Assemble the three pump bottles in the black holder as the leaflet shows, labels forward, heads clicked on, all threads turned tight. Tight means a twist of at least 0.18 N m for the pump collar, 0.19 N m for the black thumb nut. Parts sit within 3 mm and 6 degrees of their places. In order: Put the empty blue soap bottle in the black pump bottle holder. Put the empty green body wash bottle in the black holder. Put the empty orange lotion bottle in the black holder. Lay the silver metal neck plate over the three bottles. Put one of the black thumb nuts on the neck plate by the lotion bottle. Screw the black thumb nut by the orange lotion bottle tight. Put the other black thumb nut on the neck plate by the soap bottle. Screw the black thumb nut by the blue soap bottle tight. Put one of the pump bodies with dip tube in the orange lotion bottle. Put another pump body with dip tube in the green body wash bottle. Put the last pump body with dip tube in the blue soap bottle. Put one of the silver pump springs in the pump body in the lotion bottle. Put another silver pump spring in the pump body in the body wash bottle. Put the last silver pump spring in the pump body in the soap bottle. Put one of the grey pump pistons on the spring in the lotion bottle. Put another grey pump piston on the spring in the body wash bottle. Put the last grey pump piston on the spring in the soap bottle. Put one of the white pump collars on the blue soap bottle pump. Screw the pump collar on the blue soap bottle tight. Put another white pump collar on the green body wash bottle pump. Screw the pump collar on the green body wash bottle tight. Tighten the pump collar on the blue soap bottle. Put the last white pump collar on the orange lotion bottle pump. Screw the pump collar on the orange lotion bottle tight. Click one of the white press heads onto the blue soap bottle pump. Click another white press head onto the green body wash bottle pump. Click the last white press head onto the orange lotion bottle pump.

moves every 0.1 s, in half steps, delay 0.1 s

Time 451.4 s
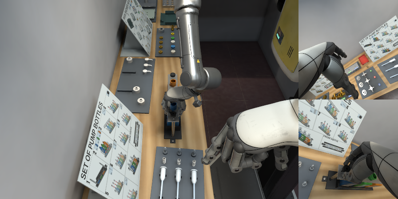C545 R519689416500600501403500522019t516533634i526568636m507568635r489547560e535572467 L537595304500600500600500496073t509510633i516388634m506453580r489456572e626600278

R504498501497478500500t499509497
Rt499509498
Rt499509498
Rt499509498
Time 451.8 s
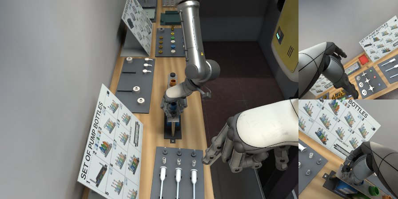C545 R519689416500600500400500503018t516533634i526568636m507568635r489547560e535571468 L537595303500600500600500496073t509510633i516388634m506453580r489456572e626600278

Rt499509498
Rt499509498
Rt499509498
Rt499509497
Rt499508498i500495499
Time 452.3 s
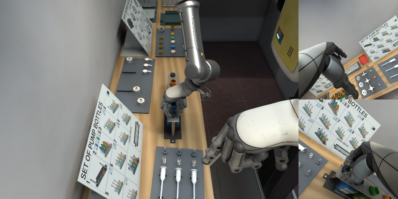C545 R519689416500600499400500504019t516533634i526568636m507568635r489547560e535571468 L537595303500600500600500496073t509510633i516388634m506453580r489456572e626600278

Rt498508498
Rt499509498
Rt499509497
Rt499508497i499496498
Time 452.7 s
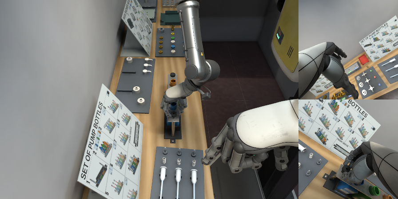C545 R519689416500600500400500504018t516533634i526567636m507567635r489547560e535571468 L537595303500600500600500496073t509510633i516388634m506453580r489456572e626600278

R502502504t498507498m499497499
R502508504502500501500t498508498
R503512503t499509498e494526508
R502512501500500500500t499509498m500497499e492528512
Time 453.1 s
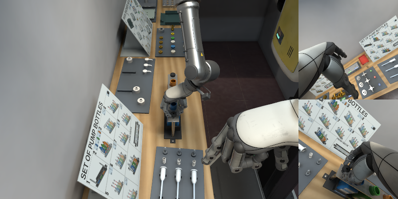C545 R519690416500600500400500504019t516533634i526567635m506567635r489547560e535572468 L537595303500600500600500496073t509510633i516388634m506453580r489456572e626600278

R500512503t499509498i499495499e494526510
R503510503t499509498e494522513
Rt499510498e496514507
Rt499510497
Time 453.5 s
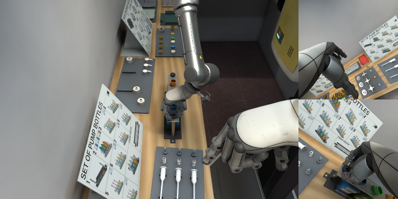C545 R519693416500600500400500504018t516533634i526567635m506567635r489547560e533578471 L537595303500600500600500496073t509510633i516388634m506453580r489456572e626600278

Rt499510497
Rt498510497
Rt498509497
Rt498509498
Rt498510498
Rt498510498
Rt498510497
Rt498510497
Rt498510497
Rt498510497
Rt498510497
Rt498510497
Rt498510497
Rt498510497
Rt498510497
Rt498510497
Rt498510498
R500498503500512500500t498513497i499494498m500496499
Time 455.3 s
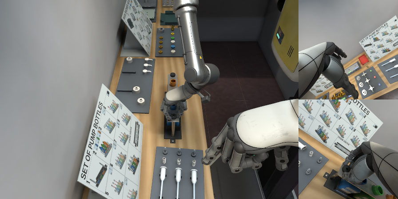C545 R519693416500600500400500504018t516533634i526567635m506567635r489547560e533578471 L537595303500600500600500496073t509510633i516388634m506453580r489456572e626600278

R502498501500552500500t499516495i498492497m500495498
R502500501500588500500t499515495i498493498
R500498500500602500500t499515495
R500498500500604500500t498515496i499493498
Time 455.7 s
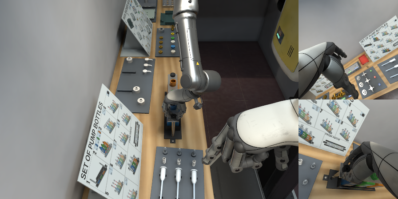C545 R519693416500600500417500556018t516533634i526567635m506566635r489547560e534585466 L538595303500600500600500496073t509510633i516388634m506453580r489456572e626600278

R502500501502606501500t499516496
R502498501502606501500t498516496
R500498500500604500500t498515496
R500498500499604502500t498513496e511570493
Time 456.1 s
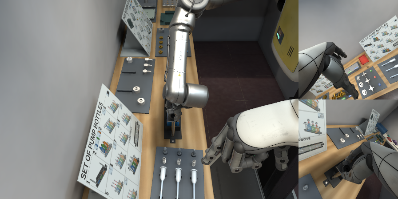C545 R519693416500600500482500598017t516533634i526567635m506567635r489547560e536598461 L537595303500600500600500496073t509510633i516388634m506453580r489456572e626600278

R500498500499604502500t498511497i499494499m500496499e510576501
R500500503500606500500t497510497
R500500503500604500500t497509497
R502500501499604502500t497508498i499495498m500497499
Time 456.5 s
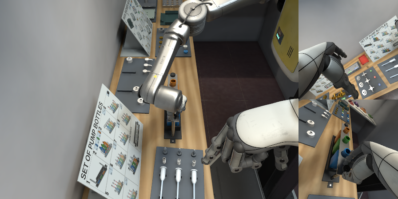C545 R519693416500600501557499582018t516533634i527568636m507568635r489547560e537612463 L537595303500600500600500496073t509510633i516388634m506453580r489456572e626600278

R502500501499606502500t497507498
R500500503499604502500t497506498
R500500503499604502500t497507498r500499501
R500498503497606500500t497509498i498494499m500496499
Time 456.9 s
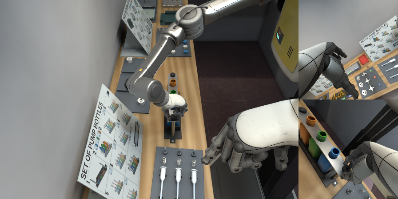C545 R519693416499600501598500518018t516533634i527568635m507568635r489547560e536619475 L537595304500600500600500496073t509510633i516388634m506453580r489456572e626600278

R500498503497606500500t498512497i498492498m500495498e497526600
R502500504497606500500t498513496r500501499
R503500503497606500500t497511497i499493498e512534610
R502500504497604500500t497509497m500497499
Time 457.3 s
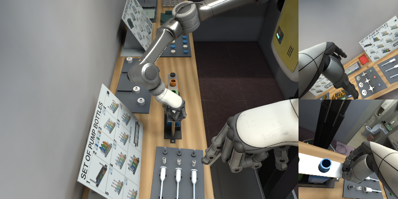C545 R519693416500600502582501443018t516533634i526567636m507567635r489547560e537625498 L537595304500600500600500496073t509510633i516388634m506453580r489456572e626600278

R502500504497604500500t497509497i499495498
R502498504496604502500t497509497
R502498504496598502500t498511497
R503498503497588500500t498514496i498493498m500495498
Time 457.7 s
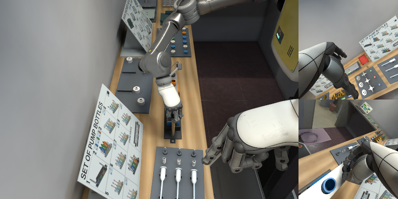C545 R518693416500600501519501402018t516533634i526567635m507567635r489547560e540624517 L538595303500600500600500496073t509510633i516388634m506453580r489456572e626600278

R502498501497558500500t498517495i498491498m500494498
Rt498517495
R502498501499504502500t498517495
Rt498515496
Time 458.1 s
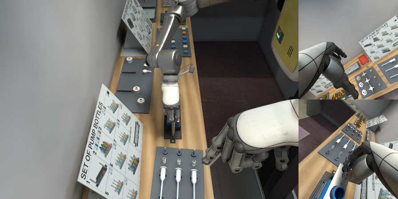C545 R518693416500600500494500400017t516533634i526567636m507567635r489547560e539619521 L537595303500600500600500496073t509510633i516388634m506453580r489456572e626600278

Rt498514496i498493497m500496498
Rt498512497i498493498m500496499
Rt498511497i499494498m500497499
Rt498511497
Rt498511497
Rt498511497
Rt498510497
Rt498510497
Rt498510497
Rt498511497
Rt498512497
Rt499509498i499496499m500498499
R503498503500498500500t500502500i500499500m500499500
R503498503500494500500t500499500i500501500m500501500
R502498501500488500500
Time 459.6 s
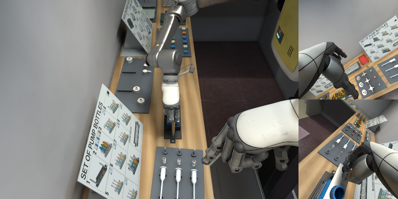C545 R518693416500600500494500400019t516532634i527567636m507567635r489547560e539619521 L537595303500600500600500496073t509510633i516388634m506453580r489456572e626600278

R503498500500476500500t500499500i500501500m500501500
R504496501500446500500t500499500i500501500m500501500
R503494503500414500500t500497500i500503500m500504500
R503494500498398499500t499495500i499507500m500507500r500498504
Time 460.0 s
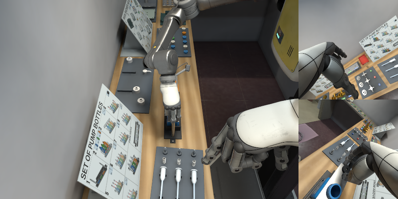C545 R518693416500600501517501401022t515530634i527569636m507569635r489547560e540623518 L538595303500600500600500496073t509510633i516388634m506453580r489456572e626600278

R503494497501396498500i499506500m500507500r500499505
R504494498501394498500t500498500m500504500r500499506
R504494501502394501500i500501500r500499506
R504494501502394501500r500499505
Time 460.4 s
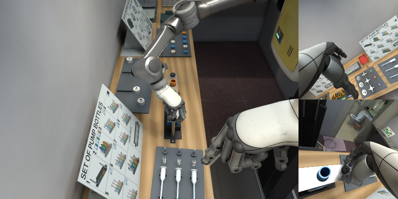C545 R519692416500600500581499442034t514526634i526575636m507576635r489546565e537624499 L537595303500600500600500496073t509510633i516388634m506453580r489456572e626600278

R503494503503394500500r500498504
R503496503504394501500
R502498504503394503500
R502498504503394503500r500500501
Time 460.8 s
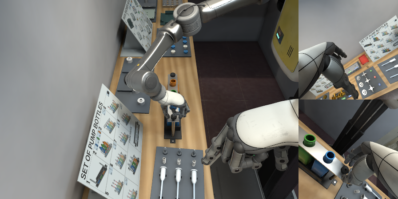C545 R519692416501600499596499528033t515526634i526576636m507576635r489543571e536616472 L537595303500600500600500496073t509510633i516388634m506453580r489456572e626600278

R502496504503394503500
R500496506503394503500
R500496506503394503500
R500498506502394504500
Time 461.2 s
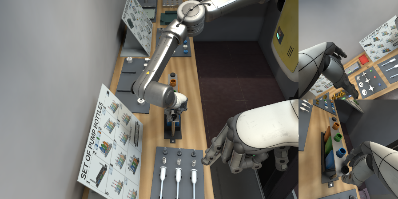C545 R519692416501600499547500588033t515526634i526576636m507576635r489543571e537607463 L537595303500600500600500496073t509510633i516388634m506453580r489456572e626600278

R499498504500394503500
R499498504502396501500
R500500503502396501500
R500500503500396500500
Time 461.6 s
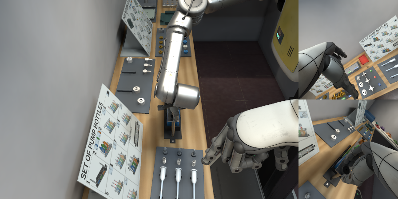C545 R519692416500600500469500595033t515526634i526576636m507576635r489543571e535595464 L537595303500600500600500496073t509510633i516388634m506453580r489456572e626600278

R502500501500396500500e490454528
R503500503500396500500
R503502503500404500500
R503500503500440500500
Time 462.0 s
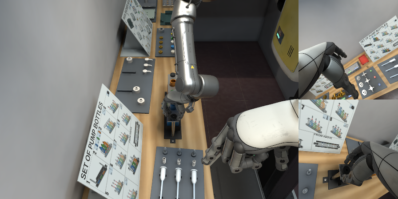C545 R518693416500600501410500544033t515526634i526576636m507576635r489543571e533585470 L537595303500600500600500496073t509510633i516388634m506453580r489456572e626600278

hold
hold
hold
hold
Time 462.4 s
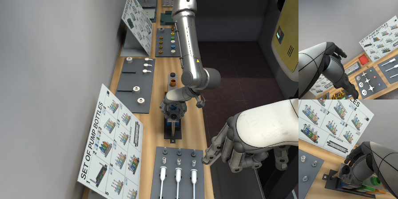C545 R519693416500600501404500528033t515526634i526576636m507576635r489543571e533584471 L537595303500600500600500496073t509510633i516388634m506453580r489456572e626600278

hold
hold
hold
R502498501
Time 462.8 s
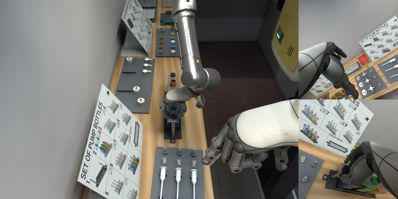C545 R519693416500600501404500528033t515526634i526576636m507576635r489543571e533584471 L537595303500600500600500496073t509510633i516388634m506453580r489456572e626600278

hold
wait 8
Rt500501500i500498500
Rt501505500i500495500m500496500
Ri500494500m500495500
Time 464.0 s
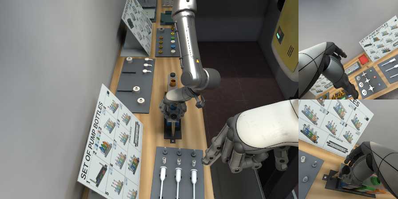C545 R518693416500600501404500528032t515526634i526575636m507576635r489543571e533584471 L537595303500600500600500496073t509510633i516388634m506453580r489456572e626600278

Rt501505500i499494500m500495500
Rt500499500i499495500m500495500
Rt500502500i500498500m499500500
Rt501507498i500498499m499498499r500500499
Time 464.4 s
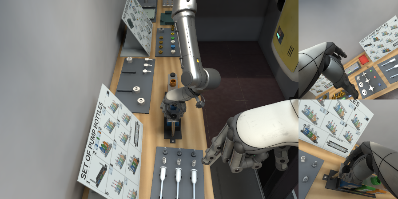C545 R519693416500600501404500528023t515529635i525568636m507569635r489543571e533584471 L538595303500600500600500496073t509510633i516388634m506453580r489456572e626600278

Rt501514496i499495498m499496498r500500497
Rt502518494i499493497m500493497
R500498503499530502500t501517495m500495498r500500497
R499498504499572502500t501517496i499492498m500496499r500500497
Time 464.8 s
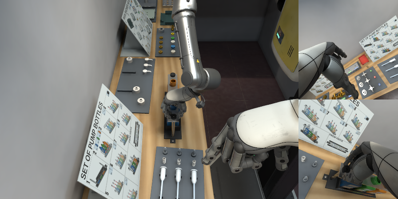C545 R519693416500600501405500531019t515531634i525567635m506566634r489544569e533585470 L538595303500600500600500496073t509510633i516388634m506453580r489456572e626600278

R500498503500596500500t501517496r500500497
R500498503500602500500t501517495r500500497
R502498504500602500500t501517495r500501497
R502498504502602501500t501516495r500501497
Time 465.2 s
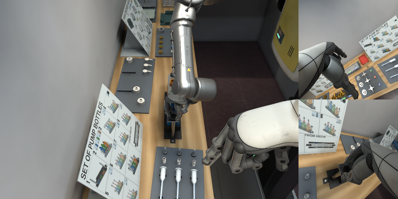C545 R519693416500600500448500585018t515532634i526566635m506566634r489544565e534596465 L537595303500600500600500496073t509510633i516388634m506453580r489456572e626600278

R502498504502602501500t501516495r500501497
R503498503500602500500t501515496r500501497
R503498503500602500500t501515496i499493498
R503498503499604502500t501514496r500501499
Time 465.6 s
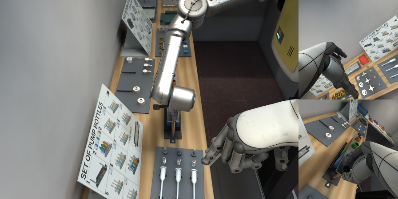C545 R519693416500600500512500599018t516532634i526566635m506566634r489545562e536605463 L537595303500600500600500496073t509510633i516388634m506453580r489456572e626600278

R503500503499604502500t501514496r500501499
R505498504500602500500t500513496
R503498503500602500500t500513496i498493497
R503500503499602502500t500513497
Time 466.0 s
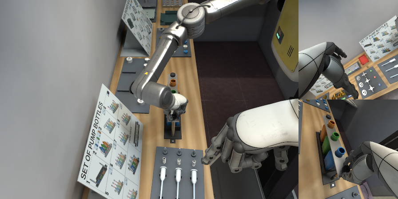C545 R519693416500600501584500555018t516532634i526566636m506567634r489546560e537616469 L537595303500600500600500496073t509510633i516388634m506453580r489456572e626600278

R503500503497602500500t500513496
R503498503497602500500t501515496i499492498
R503498503497604500500t501516495m500496498
R504498501497604500500t501515496m500495498
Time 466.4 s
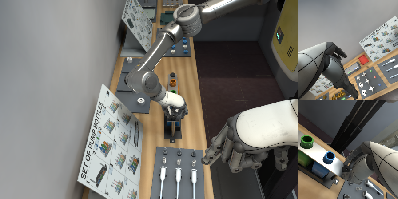C545 R519693416499600501600501491018t516532634i526567635m506567634r489546560e536621483 L537595304500600500600500496073t509510633i516388634m506453580r489456572e626600278

R504498501497602500500t501516495i498490497m500494498
R502498501497604500500t501516495
R502498501497604500500t501516495i498491497
R502498501497602500500t501516495m500495498
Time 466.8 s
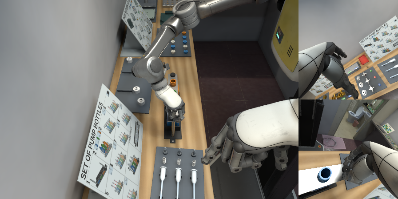C545 R519693416500600502557502418018t516532634i526567635m507566634r489546560e539626510 L537595304500600500600500496073t509510633i516388634m506453580r489456572e626600278

R502498501497594500500t501516495
R502498501496584502500t501516495
R502498501496572502500t501516495e496470526
R502498501497544500500t501517495
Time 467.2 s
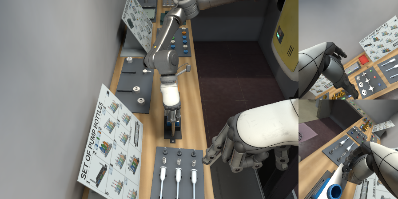C545 R519693416500600502499502400018t516532634i526566635m507566634r489546560e539620519 L538595304500600500600500496073t509510633i516388634m506453580r489456572e626600278

Rt501517495
Rt501517495
R503498500500500500500t501517495
Rt501517495
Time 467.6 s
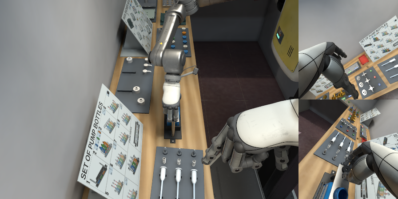C545 R519693416500600500480500402018t516532634i526566635m507566634r489546560e539618521 L537595303500600500600500496073t509510633i516388634m506453580r489456572e626600278

Rt501517495
R502498501t501517495
Rt501517495
Rt501517495
Rt501517495
Rt501517495
Rt501517495
Rt501517495
Rt501517495
Rt501517495
Rt501517495
Rt501517495
Rt501517495
Rt501517495
Rt501517495
Rt501517495
Rt501517495
Rt501517495
Rt501517495
Rt501517495e495490493
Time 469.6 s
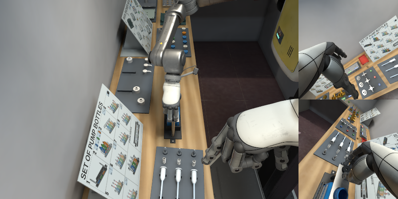C545 R519693416500600500480500402018t516532634i526566635m507566634r489546560e539618521 L537595303500600500600500496073t509510633i516388634m506453580r489456572e626600278

R503498500t501517495e481452482
Rt501517495e472420468
Rt501517495e472414458
Rt501517495e478420455
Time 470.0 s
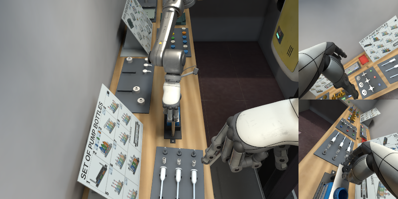C545 R519693416500600500480500402018t516532634i526566635m507566634r489546560e534603516 L537595304500600500600500496073t509510633i516388634m506453580r489456572e626600278

Rt501517495e483430455
Rt501518495e488442458 Le500496500
Rt501517495e491454464
Rt501517495e495466472
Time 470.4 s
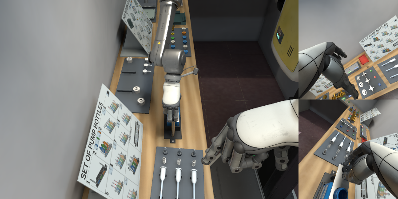C545 R519693416500600500480500402018t515532634i526566635m507566634r489546560e532591509 L537595303500600500600500496073t509510633i516388634m506453580r489456572e626600278

Rt501516496i498493498e498480477
Rt501512497i499494498m500497499e499488486
Rt501513497e499494492
Rt501515496
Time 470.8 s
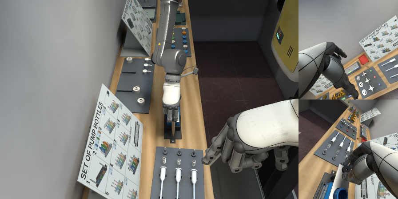C545 R519693416500600501480501402018t515531634i526566635m507566634r489546560e531585504 L538595303500600500600500496073t509510633i516388634m506453580r489456572e626600278

Rt501513497
Rt501513497i499495499
Rt501514497i498494499
Rt501515496i498493498m500496499
Rt501515496
R502500501t501513496i499494498m500497499
Rt501512497i499495499m500498499
Rt501511497i499496499
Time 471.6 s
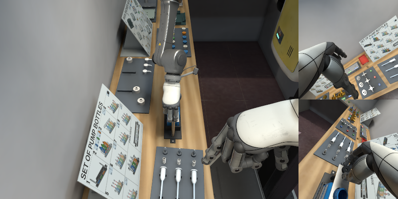C545 R519693416500600500480500402019t515531634i526566636m507566634r489546560e531584503 L538595303500600500600500496073t509510633i516388634m506453580r489456572e626600278

Rt501510497
Rt501510497m500498499
Rt501510497
Rt501513497i499495498
Rt501516496i499493497m499496498
Rt501516496i499493498
R502498501500498500500t501507498i499497499m500498499
R502498501500496500500t500499500i500500501m501500500
R502498501500490500500i500501500m501501500
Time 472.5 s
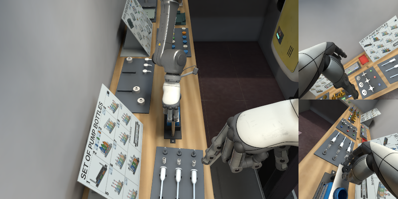C545 R519693416500600501481501402020t515530634i526566635m507566634r489546560e531585504 L537595303500600500600500496073t509510633i516388634m506453580r489456572e626600278

R503496503500484500500t500499500i500501500m500501500e502528520
R504496501499458502500t500499500i500501500m500502501
R504496501499424502500t500498500i500502500m500503500
R500496506498404499500t499496500i500506500m500506501r500499502
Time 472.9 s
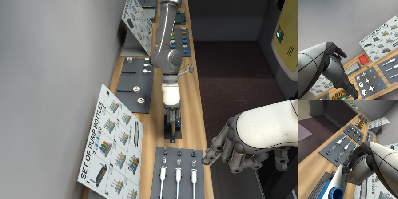C545 R519693416499600501506501400023t515528634i526568636m507568634r489546560e532592509 L538595303500600500600500496073t509510633i516388634m506453580r489456572e626600278

R502494504498398499500i500507500m500506501r500499505
R504496501500396500500t500498500m500505501r500499506
R506496500501396498500t500501500r500499506
R506496500501398498500r500499506
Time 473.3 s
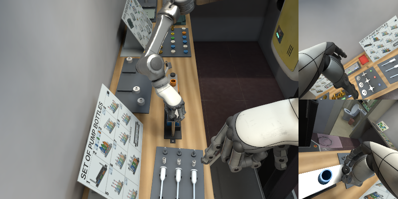C545 R519692416500600499580500440033t514525634i526575636m507574635r489545566e532609498 L537595303500600500600500496073t509510633i516388634m506453580r489456572e627600278

R504498501503398500500r500499505
R503498503503398503500
R503496503503398503500
R503496503504396501500
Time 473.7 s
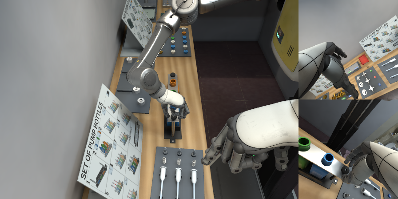C545 R519692416500600498599500512033t515526634i526575636m507575635r489544571e533608476 L537595303500600500600500496073t509510633i516388634m506453580r489456572e626600278

R503498503504396501500
R503498503503396503500
R502498504503396503500e514482449
R502496504503396503500e509494474
